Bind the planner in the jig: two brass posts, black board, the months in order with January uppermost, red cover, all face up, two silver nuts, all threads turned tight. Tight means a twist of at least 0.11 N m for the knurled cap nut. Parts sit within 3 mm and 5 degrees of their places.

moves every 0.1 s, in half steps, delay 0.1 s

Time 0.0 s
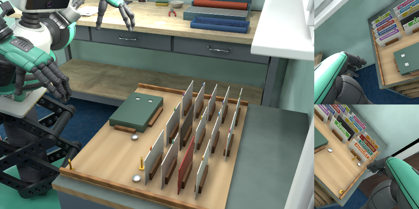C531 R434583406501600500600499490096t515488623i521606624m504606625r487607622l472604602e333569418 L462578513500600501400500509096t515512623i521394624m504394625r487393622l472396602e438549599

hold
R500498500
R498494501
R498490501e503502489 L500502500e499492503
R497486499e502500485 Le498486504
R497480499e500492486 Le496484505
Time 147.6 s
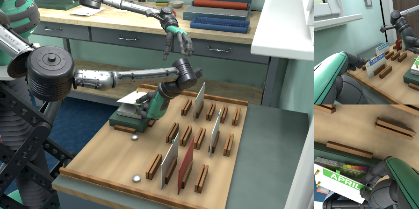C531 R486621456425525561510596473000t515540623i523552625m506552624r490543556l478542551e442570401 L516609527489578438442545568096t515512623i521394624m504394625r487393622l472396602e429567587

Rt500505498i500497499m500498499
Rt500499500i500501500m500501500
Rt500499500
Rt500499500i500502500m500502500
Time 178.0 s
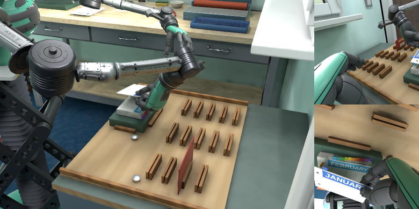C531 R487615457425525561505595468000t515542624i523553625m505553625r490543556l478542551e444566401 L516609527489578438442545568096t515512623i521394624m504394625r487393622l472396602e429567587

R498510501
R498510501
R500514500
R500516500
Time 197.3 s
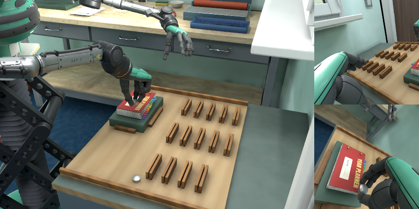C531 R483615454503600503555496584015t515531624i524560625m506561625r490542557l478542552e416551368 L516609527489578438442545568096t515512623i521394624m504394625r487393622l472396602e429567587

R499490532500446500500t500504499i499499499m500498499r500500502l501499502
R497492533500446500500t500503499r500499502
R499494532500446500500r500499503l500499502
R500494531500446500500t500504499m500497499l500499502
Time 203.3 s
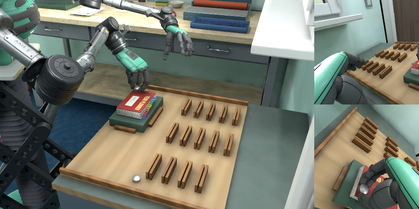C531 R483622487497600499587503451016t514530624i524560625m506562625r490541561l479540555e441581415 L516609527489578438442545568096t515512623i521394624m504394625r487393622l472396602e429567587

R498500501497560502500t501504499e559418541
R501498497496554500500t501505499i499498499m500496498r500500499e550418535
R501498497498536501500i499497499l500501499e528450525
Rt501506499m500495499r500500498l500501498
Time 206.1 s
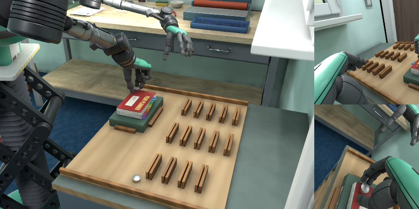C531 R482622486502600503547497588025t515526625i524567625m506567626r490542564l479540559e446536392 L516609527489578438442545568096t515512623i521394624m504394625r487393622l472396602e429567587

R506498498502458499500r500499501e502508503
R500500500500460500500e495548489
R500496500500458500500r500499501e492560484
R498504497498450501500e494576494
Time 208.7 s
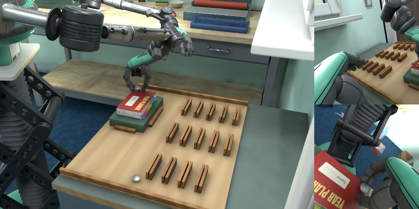C531 R483622487497600501404496526023t515527625i524565625m506566625r490540566l478539560e456552425 L516609527489578438442545568096t515512623i521394624m504394625r487393622l472396602e429567587

R502498499500508500500t501506498i499498499m500499499r500500499l501500499
R500500500500522500500t500501500i500499500m500498500r500501500l501500500
R499500498500540500500
R499500498502568499500t500502500m500498500e486494426
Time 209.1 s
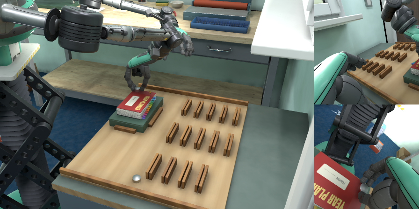C531 R483622486497600501406496534016t515532624i524563625m506564625r490540566l479539559e456552423 L516609527489578438442546568096t515512623i521394624m504394625r487393622l472396602e429567587

R498500497502590499500t501508498i499497499m500497499r500500498l500501498
R496500498500600500500r500500497l500500497
R496500498500604500500t501505498i499498499r500500497e465482406
R497500499500602500500t501502499m500498499r500500497l500500498
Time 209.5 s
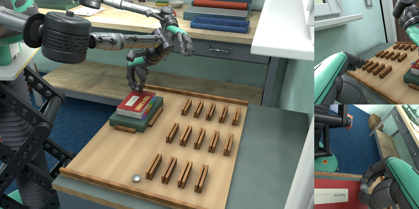C531 R483622486498600503442497582015t514532624i524562625m506564626r490541564l479539558e451552405 L516609527489578438442545568096t515512623i521394624m504394625r487393622l472396602e429567587

R498500501502596499500t501501500i500499500m500499499l500501498e475452442
R498500501502578499500t502503500i500498500m500498499
R497498499502558499500t502507498i499497499m500496498r500501498l500501499
R498500501500548500500i499497499m500496499l500501498e502450499
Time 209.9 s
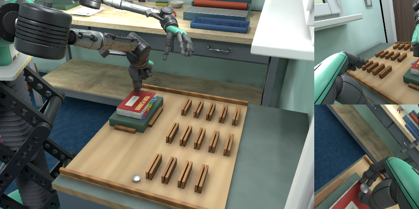C531 R483622486501600503507497600016t515532624i524562626m506564625r490541561l479540555e446543393 L516609527488578438442545568096t515512623i521394624m504394625r487393622l472396602e429567587

R498500501500544500500t501503499i499498499m500498499r500501498e507448512
R496500500500546500500t501504499
R496500500498550501500t501506499i500497499m500497499
R498500501500556500500
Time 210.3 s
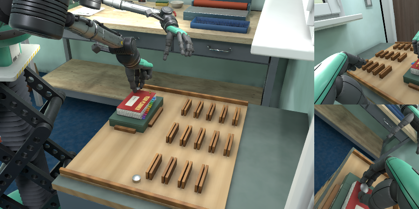C531 R482622486502600503540496591016t515532624i523562625m506564625r490542559l478541553e446534393 L516609527488578438442545568096t515512623i521394624m504394625r487393622l472396602e429567587

R501500502500558500500t501508498i500496499m500495498r499501498l500500499
R503500501500572500500i499496499l500501498e501548509
R501500502499590498500t501507498r500501498
R500500504499600498500t501506498i499497499e523546552
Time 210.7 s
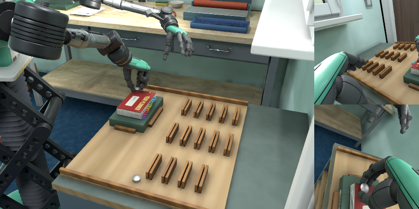C531 R482622487502600502577497564015t515533624i524562625m507564625r490542558l478541552e445544392 L516609527489578438442545568096t515512623i521394624m504394625r487393622l472396602e429567587

R502500503499604498500m499496499
R501500502499604498500e530542585
R501500502500604500500t501507498
R501500502498604501500t501508498e518544595
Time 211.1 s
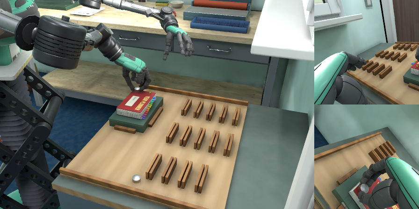C531 R482622487504600501600496494015t515532624i524561625m506564625r490543557l478542551e450554405 L516609527489578438442545568096t515512623i521394624m504394625r487393622l472396602e429567587

R499502503497604502500m500495498e513536596
R499500503497588502500r499500499e512512582
R498500501498566501500e510492560
R500500500498540501500e508484535
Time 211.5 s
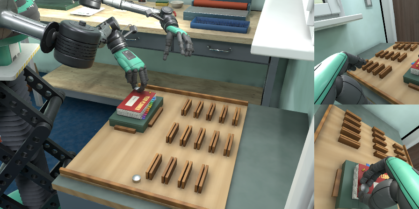C531 R482622488503600499571497429014t515533624i524561625m506563625r490543556l478542551e454560423 L516609527488578438442545568096t515512623i521394624m504394625r487393622l472396602e429567587

R497500499498516501500t500505499i500498500m500497499
Rt500504499r500500501
Rl501499501
R500500500i499499499r500500502
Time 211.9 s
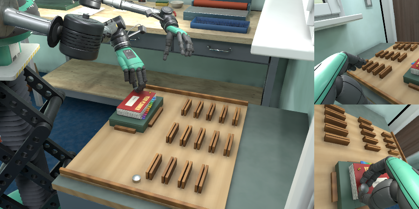C531 R482622488502600497557496418015t515532624i524562625m506564625r489543556l478542551e455558428 L516609527488578438442545568096t515512623i521394624m504394625r487393622l472396602e429567587

Rt500503499m500498499r500499502l501499502
Rt500502500i500499500r500500501l500500501
Rt500501500i500499501m500499500r500500499l500500499
R500498500t500499500i501500500m500501500e503488501
R500496500500498500500t500499500i500501500m500502500e506480501
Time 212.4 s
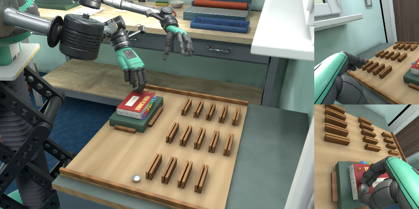C531 R482622488502600497557497418016t515532624i524562626m506564625r490542558l478541553e455558428 L516609527489578438442545568096t515512623i521394624m504394625r487393622l472396602e429567587

R499496498500492500500t500498500i500503500m500502500e505480497
R497498499500476500500t500497500i500503500m500503500e504480483
R499498498500454500500t500498500m500501500
R501496497500426500500t500498500i500502500r500500502l500500502
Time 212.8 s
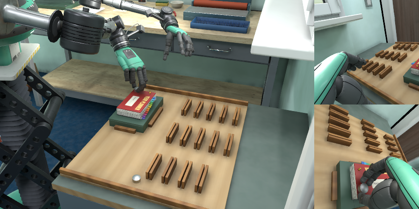C531 R482622488502600497564496423021t515529624i524565626m506567625r490542557l478541552e456554427 L516609527488578438442545568096t515512623i521394624m504394625r487393622l472396602e429567587

R498496497500406500500l501498503
R498498497500398500500r500499506l501499505
R498500497503398501500t500499500l500500503
R499500498503398501500r500500503l500500503e472464414
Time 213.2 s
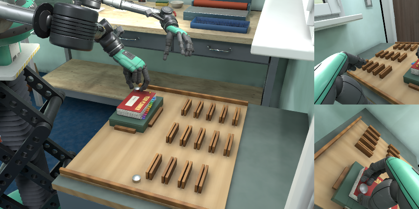C531 R482622487504600499597496477024t515528624i524566626m506567625r490542560l479539555e454547412 L516609527489578438442546568096t515512623i521394624m504394625r487393622l472396602e429567587

R499498498500398500500r500500502
R501498497500398500500r500500502l500500502e471460438
R501498497503402501500
R502498496504418502500r500499501l501500501e491442489
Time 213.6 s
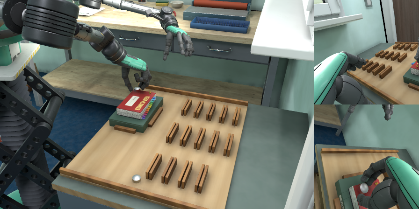C531 R482622487504600501586497551024t515527624i524566626m506567625r490541565l478539558e448539396 L516609527489578438442545568096t515512623i521394624m504394625r487393622l472396602e429567587

R502498499503430501500r500499501
R498498501501438502500
R498500501501454502500e516400582
R509496504501472497500e507458541
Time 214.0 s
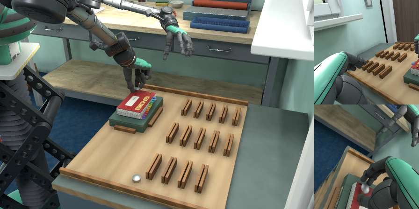C531 R481622487501600503545497589024t515527624i524566626m506567625r490540566l479539559e448524400 L516609527489578438442545568096t515512623i521394624m504394625r487393622l472396602e429566586

R510498501501480497500e495550463
R502496496501478502500e489582438
R501500490501478502500
R498500497500478500500e490556469
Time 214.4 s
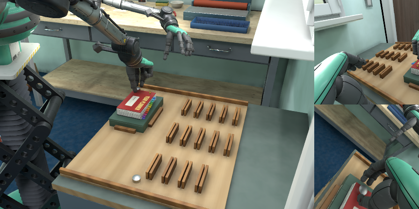C531 R483621487502600504528496596025t515527624i524566626m506567625r490540566l479539559e448527398 L516609528489578438442546568096t515512623i521394624m504394625r487393622l472396602e429567587

R501498502500478500500
R500500500500478500500
R500498500500478500500e496536493
R502500499499458498500
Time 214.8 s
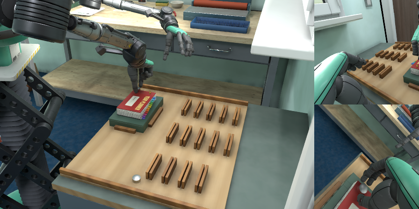C531 R483621486501600504511496599025t515527624i524566626m506567625r490540566l479539559e447537394 L516609527489578438442545568096t515512623i521394624m504394625r487393622l472396602e429567587

R502500499500424500500
R502500499500404500500
R503500501500398500500
R502500503500396500500e534520595
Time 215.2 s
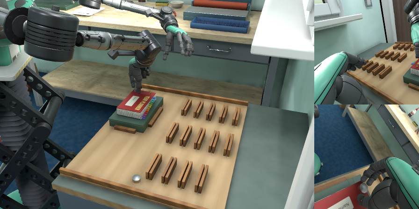C531 R483621486499600503463497593025t515527624i524566626m506567625r490540566l479539559e449548399 L516609527489578438442545568096t515512623i521394624m504394625r487393622l472396602e429567587

R502502503500396500500
R501502502500412500500
R501502502498434501500e514500574
R502500499497458499500
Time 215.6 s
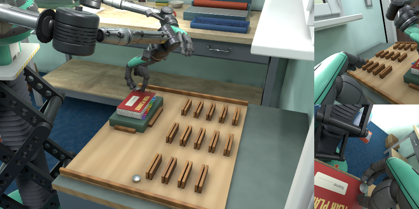C531 R483622486497600503411496545025t515527624i524566626m506567625r490540566l479539559e455552419 L516609527489578438442545568096t515512623i521394624m504394625r487393622l472396602e429567587

R502500499499480498500
R500500500499494498500
hold
hold
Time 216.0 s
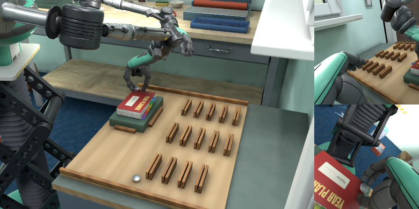C531 R483622486497600502404496526025t515527624i524566626m506567625r490540566l479539559e456551425 L516609527489578438442545568096t515512623i521394624m504394625r487393622l472396602e429567587

hold
Rt500504500i500496500m500497500
R501500497500502500500t501504499i499497499m500498499
Rt501514496i499493498m500493498r500500498l500500499
R500500500500506500500t500501500i500499500m500499500r500500501l500500501
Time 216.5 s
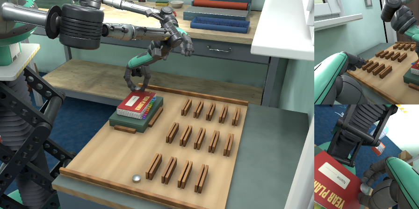C531 R483622486497600501404496527018t515531624i524563625m506565625r490540566l479539559e456551425 L516609527489578438442545568096t515512623i521394624m504394625r487393622l472396602e429567587

R498500501500522500500t501509498i499495499m500495499r500500499l500500499
R499500498500542500500t502520493i498489496m500489495r500500497l500500497
R498500497500568500500t503525490i498487495m500487494r500500497l501500497e487494428
R497500499500590500500t502519493i499491497m500489495r500500497l501501498
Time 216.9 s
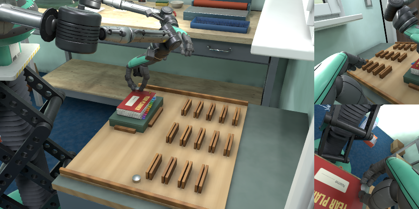C531 R483622486497600502412497548013t516534623i523560624m506564625r490540563l478539557e455552420 L516609527489578438442546568096t515512623i521394624m504394625r487393622l472396602e429567587

R497500499500600500500t501517494i499493498m499490496r500500497l501501498
R497500499500602500500t501516494l500500498e465480406
R497500499502602499500t501514495i499494498m499492497r500500497l500500498
R498500501501598497500t501511497i499496499m500493498r500501497l500500498e476446444
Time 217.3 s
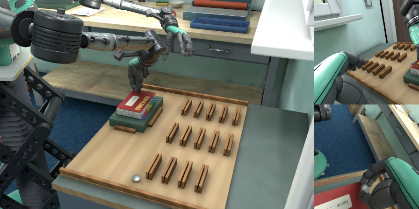C531 R483622486499600503468497595013t516534623i524560624m506564625r490540560l479540554e450549401 L516609527489578438442545568096t515512623i521394624m504394625r487393622l472396602e429567587

R498500501502576499500t501509497m500494498l500501498
R500500500503554501500i499497499r500501498l500501498e497444492
R500500500500544500500t500506498i499498499m500495498r500501498
R500500500498542501500t500504499i500499500m500496498l500501499e505452516
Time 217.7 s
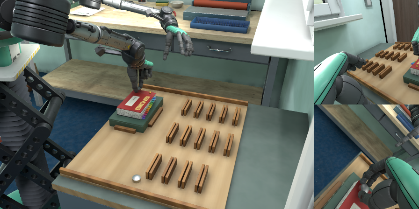C531 R483622486502600504520496598014t516534623i523561625m506564625r490541557l478541552e446538393 L516609527489578438442545568096t515512623i521394624m504394625r487393622l472396602e429567587

R497500499499542503500t500505499i500498500r500501499e498486501 Le502498496
R496502500500546500500t500507498i500497499m500495498r499502499
R498504501500552500500
R503498501499558498500t501508497
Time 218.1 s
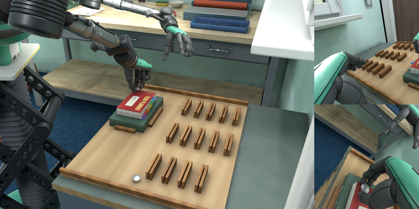C531 R482622486502600503550497587014t515533623i524560624m506564624r490543556l478542551e446534393 L516610527488578438442545568096t515512623i521394624m504394625r487393622l472396602e429567586

R503500501499566498500t501511496i499496499m500493497
R501500502499582498500t502513496i499495499m500492497e506554517
R501500502500598500500t502515495i499494498m500491496
R501500502499604498500e528544563
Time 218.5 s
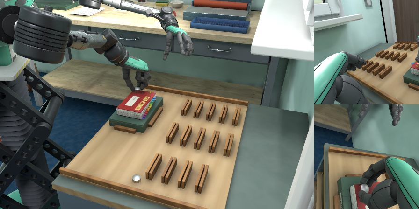C531 R482622487503600502588497548013t516534623i524560625m506564624r489543556l478542551e445545393 L516609527489578438442545568096t515512623i521394624m504394625r487393622l472396602e429567587

R501500502499604498500t501515495i498493498m499490496
R502500503499604498500e529540591
R501500502498604501500
R501500502498602501500t501514495i499495498m500491497e514542593
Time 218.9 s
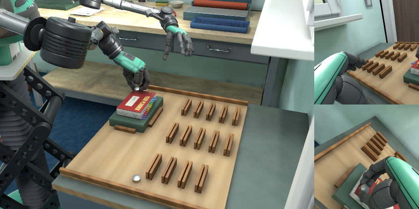C531 R482622487504600501596496473012t516534623i523560625m505563624r489543556l478542551e451555408 L516609527488578438442545568096t515512623i521394624m504394625r487393622l472396602e429567587

R500500500498594501500t501513496m500492497e511522585
R498500501497576502500t500512496e512494568
R498500501498552501500i500496499e509486549
Rt500510497m501493498
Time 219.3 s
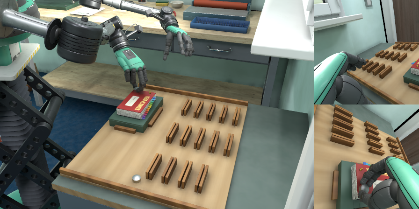C531 R482622488502600498562497421013t516534623i523560624m505563624r489543556l478542551e454559425 L516609527489578438442545568096t515512623i521394624m504394625r487393622l472396602e429567587

R499500498500506500500t500507498i500498499m501495498
hold
R500500500t500506498
Rt500507498i499498500
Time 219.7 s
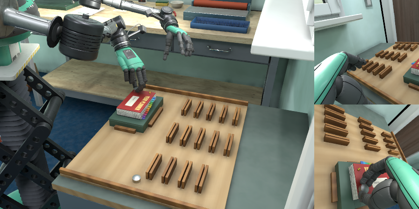C531 R482622487503600498557497418014t515533623i524560624m507564625r489543556l478542551e455558427 L516609527489578438442545568096t515512623i521394624m504394625r487393622l472396602e429567587

Rt500504499i500499500m500497499
Rt500501500i500499500m500499500e504490502
R499500498500498500500t500499500i500501500m500501500
R499498498t500499500i500502500m500502500e504484502
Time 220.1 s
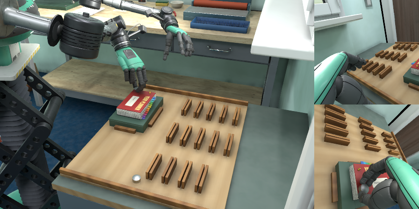C531 R483622488503600498557497418015t516532624i524561625m507564625r489543556l478542551e455557428 L516609527488578438442545568096t515512623i521394624m504394625r487393622l472396602e429567587

R500498500500492500500t500499500i500502500m500502500e504480500
R498498501500474500500t500499500e503478486
R499498498500450500500
R498496497500422500500m500499500
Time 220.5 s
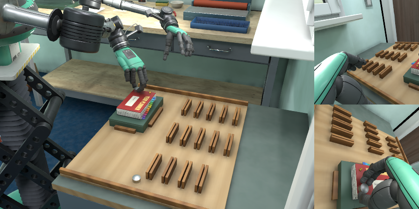C531 R482622488503600498568496427019t515531624i524563625m507566625r489543556l478542551e456554427 L516609527489578438442545568096t515512623i521394624m504394625r487393622l472396602e429567587

R498498497500404500500
R498498497500400500500t500499500i500501500r500499501l500500501
R498498497500400500500
R498498497501398502500r500500501e472462414
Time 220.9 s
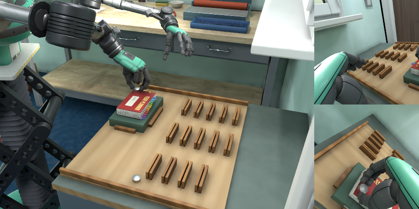C531 R482622487504600499599496488019t515530624i524563625m507566625r490542556l478542552e454547412 L516609527489578438442546568096t515512623i521394624m504394625r487393622l472396602e429567587

R501498497501398502500t500499500r500500502l500500501
R501498497503398501500t500499500i500501500m500501500r500500503l500500501e469458437
R501500497503402501500t500498500r500500503l501497503
R501498497503416501500i500501500r500500502l501497503
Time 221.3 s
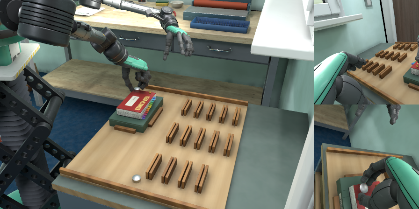C531 R482622487503600501580497560021t515529624i524565625m507566625r490542559l477542553e448539396 L516609527489578438442545568096t515512623i521394624m504394625r487393622l472396602e429567587

R500498500503428501500r500500502e508422528
R500500500501440502500l501500502e517392568
R502498499501460502500r500499501e515410576
R507496500502478499500r500499501e505464535 Le501502502
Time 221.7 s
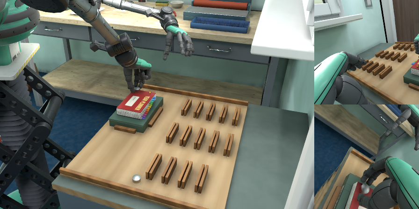C531 R482622486501600503540497591023t515528624i524565625m507567625r490542562l479539556e449522401 L516609527488578438442545568096t515512623i521394624m504394625r487393622l472396602e429567587

R507496503501482497500r500499501l500500501
R502500499500482500500i500501500r500500502l500500501
R500500493500482500500t500499501r500500502l500500502
R500498496500480500500i500501501r500500502e490556466
